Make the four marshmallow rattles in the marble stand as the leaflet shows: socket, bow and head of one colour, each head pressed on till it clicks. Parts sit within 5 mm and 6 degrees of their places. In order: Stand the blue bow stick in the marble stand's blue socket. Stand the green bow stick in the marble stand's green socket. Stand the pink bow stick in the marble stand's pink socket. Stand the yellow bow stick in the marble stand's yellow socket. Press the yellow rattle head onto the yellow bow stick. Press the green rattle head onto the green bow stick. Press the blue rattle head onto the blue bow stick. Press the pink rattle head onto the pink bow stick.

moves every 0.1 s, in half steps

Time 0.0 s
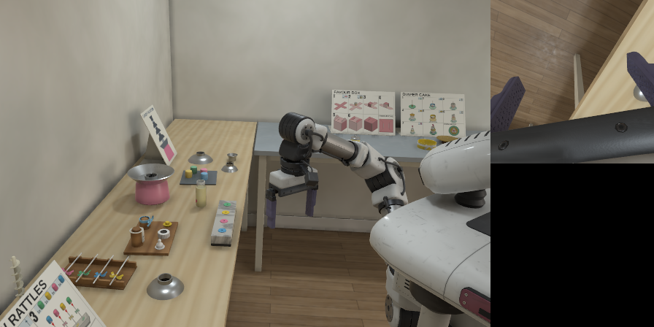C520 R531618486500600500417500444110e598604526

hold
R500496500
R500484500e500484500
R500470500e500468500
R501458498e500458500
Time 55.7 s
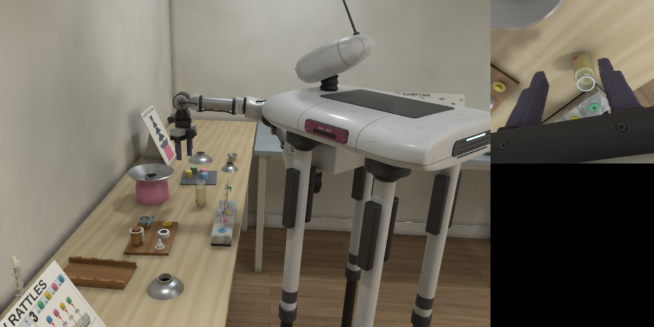C520 R441642667502600499555500584054e528592657

B531456473
B531457474
B530459475
B528461476
B526463477
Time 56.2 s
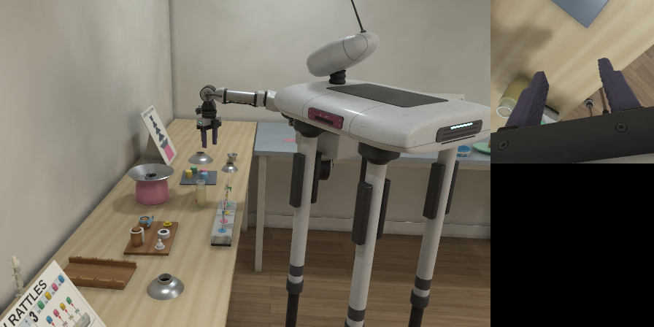C520 R464642708501600499563500578054e549592689

B525465478
B523468480
B521472483
B518476485
B515479487
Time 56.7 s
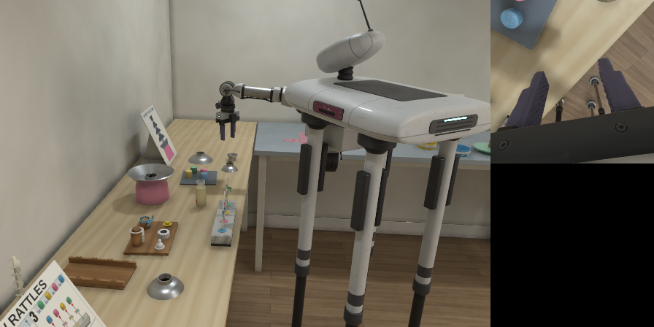C520 R482642734501600499568500574054e567592711

B512483489
B510487492
B506492495
B503496498
hold
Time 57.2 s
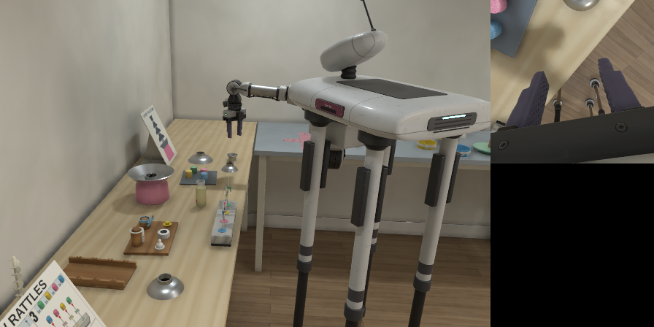C520 R488642743501600499569500572054e574592719

hold
hold
hold
R487506497
R469514491503502502500
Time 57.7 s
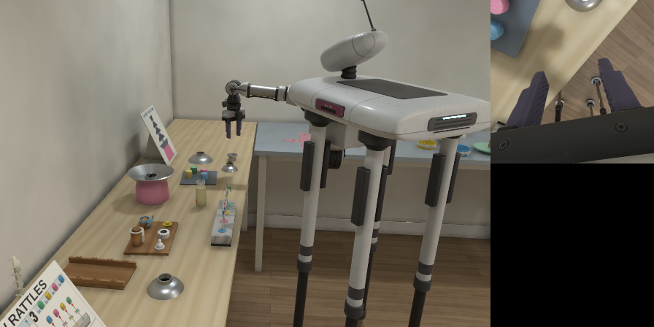C520 R486643742501600499569500572054e573593719

R440528483508508509500
R413538477514516514500
R393546474521522519500
R386550473525524523500
R384550472530526524500
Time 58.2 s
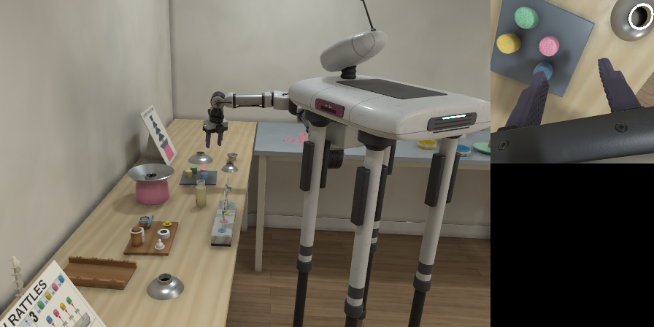C520 R460655736488598518581499559054e559595718

R387550472531526522500
R397548475525520517500
R411546478520516513500
R430542482511510509500
R447536486505504504500
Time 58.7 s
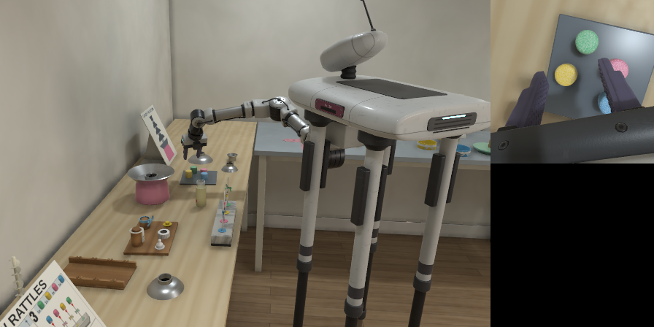C520 R436667730481591537589500545054e538600711

R468528492
R484518495
R496508499
hold
hold
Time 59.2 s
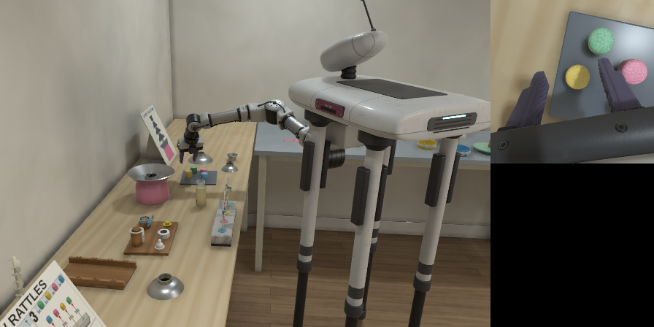C520 R433671729481591537589500545054e533604709

R501514498500500500496
R504528495
R505546494
R504554495500500500506
R502556497
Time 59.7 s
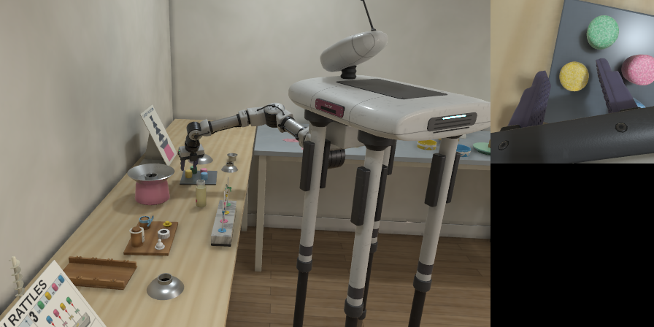C520 R433681728481591538589500545050e533608710

R501550498
R500536497
R500522500
R500510500
hold
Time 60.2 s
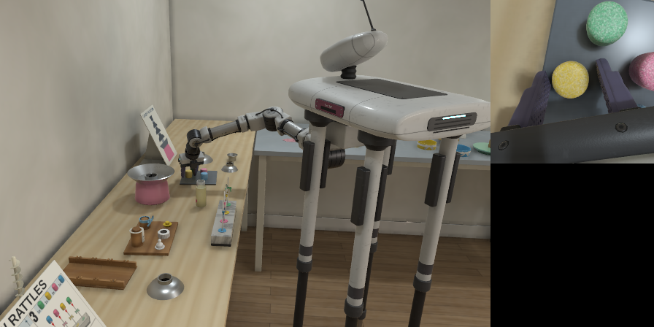C520 R434688728481591538589500545050e532612711

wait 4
R500500500500500500460
R500500500500500500460
R500500500500500500460
hold
hold
R500500500500500500461
hold
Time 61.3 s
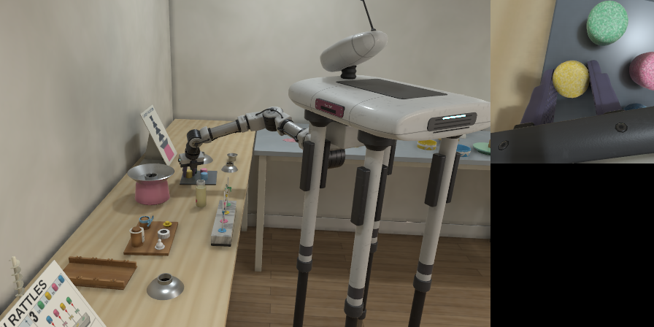C520 R434688728481591538589500545033e532612711

hold
R500490500
R500472500
R506452489
R517436472500498500500
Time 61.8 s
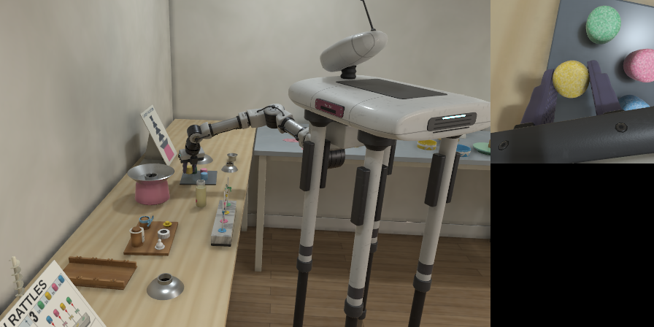C520 R434681726481591538589500546033e533609711

R531432445500496500500
R546436416500492500500
R556442397500488500500e544456509
R561446388500486497500e540488517
R562450386498484499500e529504515
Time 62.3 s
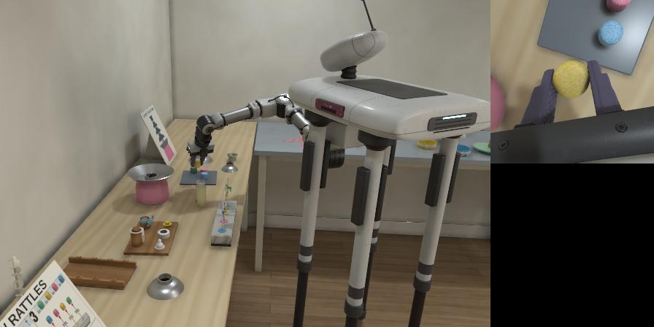C520 R448664701477590536584500554033e543597713

R562454383498484499500e521504512
R564456384498484499500e511504506
R564460384500484497500e502490497
R565464383500484497500e494478488
R564464380498482499500e483492489
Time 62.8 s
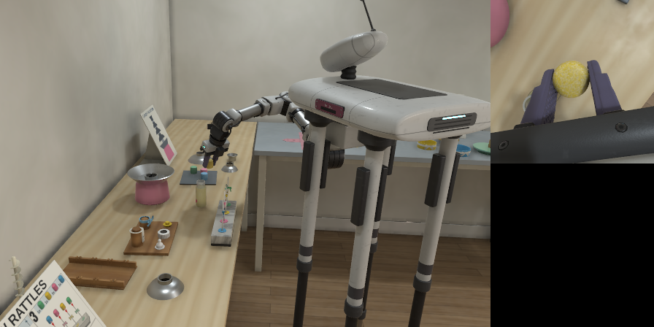C520 R464653669472590532575500567033e546595713

R563466379498482499500e466508488
R564470380498484499500e457496476
R564472380500484500500e453480466
R566474379501484498500
R563480382500486497500
